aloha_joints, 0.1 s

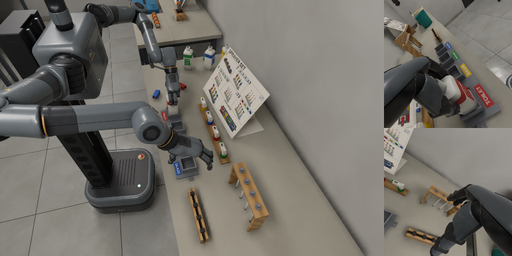R joints 83 127 -92 128 90 -42 22, 470 -467 1083, -1 0 -100, 100 0 -1, 96, tips 17 -13 122, 29 106 123, 6 107 125, -18 107 121. L joints 47 64 -72 130 66 -44 -5, 414 35 888, 0 0 -100, -17 99 0, 49, tips 17 -12 124, 26 -77 125, 6 -77 125, -13 -42 57. Torso joints 685. Base. Camera 444 -873 1720, 5 64 -76, 100 -8 0
[0.828, 1.114, -1.249, 2.277, 1.160, -0.760, -0.087, 0.51, 0.017, -0.012, 0.124, 0.026, -0.077, 0.125, 0.006, -0.077, 0.125, -0.013, -0.042, 0.057, 1.453, 2.225, -1.612, 2.236, 1.568, -0.730, 0.384, 1.00, 0.017, -0.013, 0.122, 0.029, 0.106, 0.123, 0.006, 0.107, 0.125, -0.018, 0.107, 0.121, 0.685, 0.000, 0.000, 0.000]

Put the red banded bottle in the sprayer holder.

[0.820, 1.107, -1.254, 2.269, 1.147, -0.754, -0.088, 0.36, 0.020, -0.044, 0.117, 0.025, -0.061, 0.122, 0.006, -0.062, 0.121, -0.013, -0.042, 0.057, 1.453, 2.225, -1.613, 2.236, 1.568, -0.730, 0.384, 1.00, 0.017, -0.013, 0.122, 0.029, 0.106, 0.124, 0.006, 0.107, 0.125, -0.018, 0.107, 0.121, 0.685, 0.000, 0.000, 0.000]
